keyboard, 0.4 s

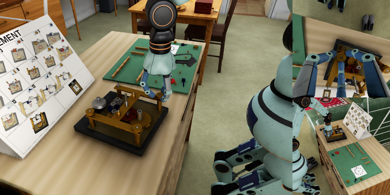R 38 407 547, 2 100 -2, -58 -1 -81, 28, tips 0 -22 146, 20 10 146, -19 11 146. Base. Camera 500, -1 61 79, 100 1 0

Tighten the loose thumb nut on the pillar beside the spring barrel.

> a3 s3 z12 thumb 0 -2 0 index 1 2 0 middle -2 1 0
